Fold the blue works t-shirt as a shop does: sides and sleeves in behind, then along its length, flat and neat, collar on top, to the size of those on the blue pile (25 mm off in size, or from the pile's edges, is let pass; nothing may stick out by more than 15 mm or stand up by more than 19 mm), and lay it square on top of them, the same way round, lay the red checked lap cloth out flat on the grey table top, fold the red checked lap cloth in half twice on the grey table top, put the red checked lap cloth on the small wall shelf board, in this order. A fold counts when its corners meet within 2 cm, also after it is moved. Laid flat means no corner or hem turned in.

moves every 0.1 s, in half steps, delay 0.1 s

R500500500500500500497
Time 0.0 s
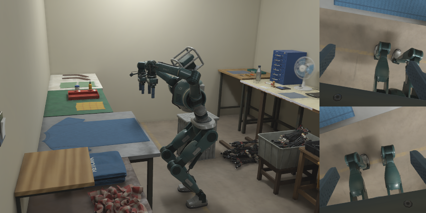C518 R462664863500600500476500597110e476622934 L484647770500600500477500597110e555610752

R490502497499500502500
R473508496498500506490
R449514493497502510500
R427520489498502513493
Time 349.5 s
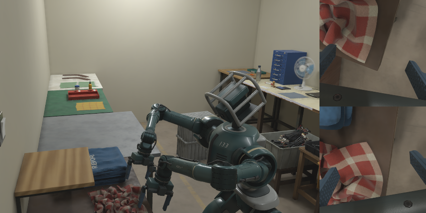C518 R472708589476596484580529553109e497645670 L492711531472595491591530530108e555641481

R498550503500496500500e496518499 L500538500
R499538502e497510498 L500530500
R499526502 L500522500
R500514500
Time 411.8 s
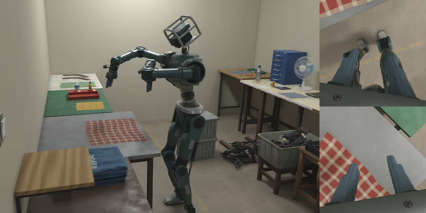C518 R393653856472596505527503596044e456588910 L478653829495600499526502596044e478604755

R475478504504488501500 L498480540503488500500
R486488502502494501500 L498490520
L498498506
hold
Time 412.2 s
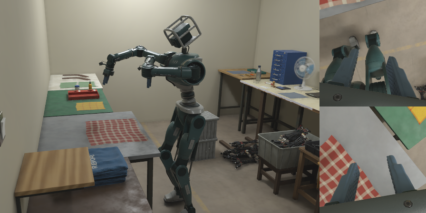C518 R387648857471596505517500599044e455586907 L477648839496600501517500599044e478602764

L500500500
hold
L500500500500498500500 B500497504
B501492511
B502487519
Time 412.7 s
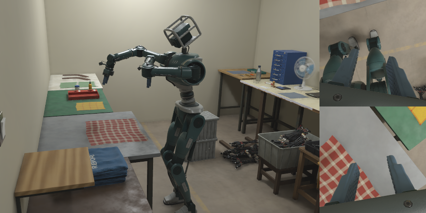C518 R386648856471595505516500599044e453586908 L476648839495600501515500599044e478602765

B502482526
B503477532
B504472538
B504469543
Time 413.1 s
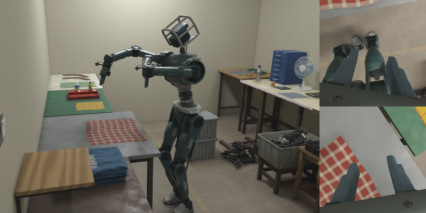C518 R380648851470595502508500600044e445586907 L471648840495600501507500600044e479602766

B505467547
B505465549
B505464550
B505464550
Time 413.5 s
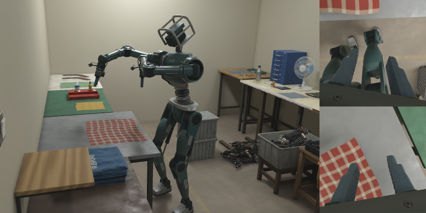C518 R370648839470596498494500600044e427586904 L462648842495600500493500600044e480602769

B505465549
B505467546
B505469543
B504473538
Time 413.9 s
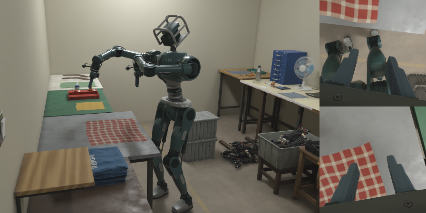C518 R361648826471596494479500598044e408586899 L452648842496600499478500598044e480602773

B503477533
B502482526
B502486519
B501491512
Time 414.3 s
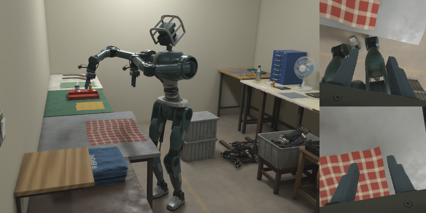C518 R357648817472596491470500595044e396586893 L446648842496600499469500595044e481602776

hold
hold
hold
hold
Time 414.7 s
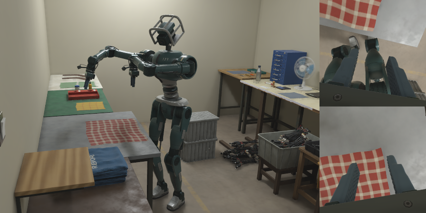C518 R357648816472595491469500595044e393586892 L445648842496600499468500595044e480602776

hold
hold
R500506500e500506500 L500506500e500506500
R500516500e500516500 L500516500e500516500
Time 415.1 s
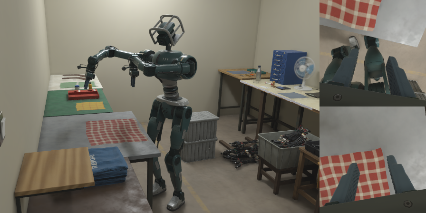C518 R357648816472595491469500595044e393586892 L445648842496600499468500595044e480602776

R500528500e500528500 L500528500e500528500
R500538500e500538500 L500538500e500538500
R500546500e500544500 L500546500e500544500
R500554500e498548499 L500554500e500550500
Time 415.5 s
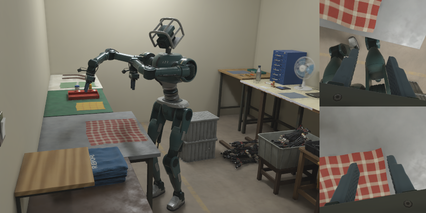C518 R357655816472596491469500595044e393592892 L445655842496600499468500595044e480608777

R500546500e500542500 L500546500e500542500
R500540500e500540500 L500540500e500540500
R501540498e500542500 L500540500e500542500
R500542500e500542500 L500542500e500542500
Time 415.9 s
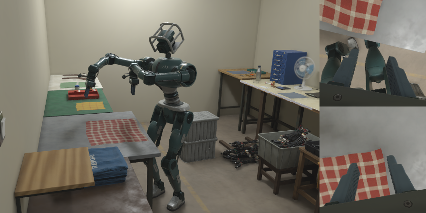C518 R357667816472595491469500595044e393604892 L445667842496600499468500595044e480620776

R500544500e500542500 L500544500e500542500
R500540500e500540500 L500540500e500540500
R500538500e500540500 L500540500e500540500
R500540500e500540500 L500540500e500542500
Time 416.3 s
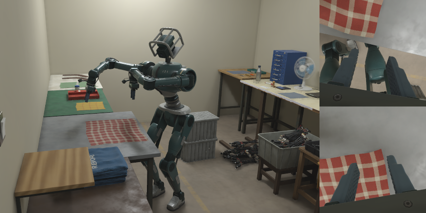C518 R357675816472596491469500595044e393611892 L445675842496600499468500595044e480627776

R500540500e500540500 L500538500e500540500
R500538500e500540500 L500538500e500538500
R500538500e500540500 L500540500e500540500
R500540500e500540500 L500540500e500540500
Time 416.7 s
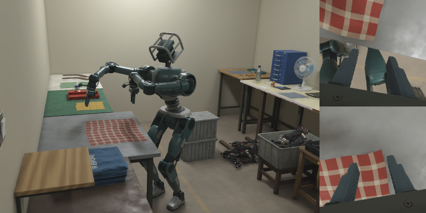C518 R357683816472596491469500595044e393620892 L445684842496600499468500595044e480636776

R500540500e500540500 L500540500e500540500
R500538500e500540500 L500538500e500540500
R500538500e500540500 L500538500e500540500
R500538500e500538500 L500538500e500538500
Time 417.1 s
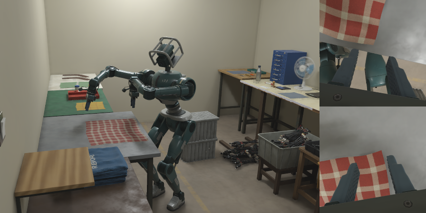C518 R357692816472595491469500595044e393629892 L445692842496600499468500595044e480644776

R500532500e500534500 L500530500e500534500
R500520500e502528501 L500520500e500526500
R500510500 L500510500
R500502500
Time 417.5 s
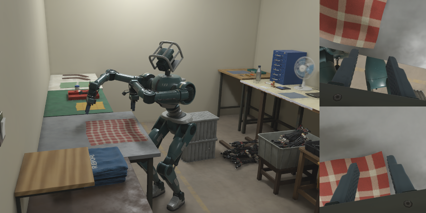C518 R357698816472595490469500595044e393636892 L445698842496600499468500595044e480652776

hold
hold
hold
R499510502500500497497 L501510498500500500497
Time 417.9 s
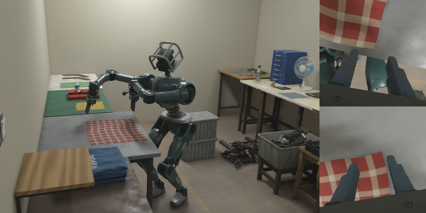C518 R357698816472595491469500595044e393636892 L445698842496600499468500595044e480652777

R499520502500500493493 L501518498498500499493
R498530503500500490500 L501530496497500498500
R498538503499500487495 L501538496495502497495
R498544506500500486500 L501542496495502497500
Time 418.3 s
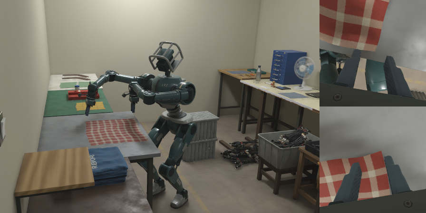C518 R356703817477597490469502595033e393638892 L445703841497600497468502595033e480653777

R499544504500500486500 L501542496497500498500
R500542503501500488500 L501542496498500499500
R499540502500500493500 L501540496498500499500
R500532500 L501532498
